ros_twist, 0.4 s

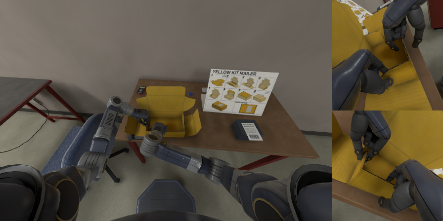R 414 47 53, 15 -6 -99, 98 -16 15, 21, tips 15 21 124, 15 72 125, 7 43 72, -10 41 65, -22 39 58. L 478 123 42, -17 -22 -96, -14 97 -20, 0, tips 14 -42 124, 17 -52 125, 6 -45 63, -10 -43 55, -22 -42 51. Base. Head 0 52. Camera 107 1 665, 62 0 -78, 0 -100 0

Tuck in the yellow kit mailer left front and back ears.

right_twist: {linear: {x: -0.006, y: 0.000, z: 0.017}, angular: {x: 0.00, y: 0.00, z: 0.00}}
right_gripper: {position: 0.022}
right_thumb: {thumb_x: 0.000, thumb_y: 0.000, thumb_z: 0.000}
right_index: {index_x: 0.000, index_y: 0.000, index_z: 0.000}
right_middle: {middle_x: -0.002, middle_y: 0.002, middle_z: 0.006}
right_ring: {ring_x: 0.000, ring_y: 0.000, ring_z: 0.002}
right_little: {little_x: 0.000, little_y: 0.000, little_z: 0.003}
left_twist: {linear: {x: 0.000, y: 0.000, z: 0.000}, angular: {x: 0.00, y: 0.00, z: 0.00}}
left_gripper: {position: 0.000}
left_thumb: {thumb_x: 0.000, thumb_y: 0.000, thumb_z: 0.000}
left_index: {index_x: 0.000, index_y: 0.000, index_z: 0.000}
left_middle: {middle_x: 0.000, middle_y: 0.000, middle_z: 0.000}
left_ring: {ring_x: 0.000, ring_y: 0.000, ring_z: 0.000}
left_little: {little_x: 0.000, little_y: 0.000, little_z: 0.000}
cmd_vel: {linear: {x: 0.000, y: 0.000}, angular: {z: 0.000}}
head: {pan: 0.00, tilt: 0.00}
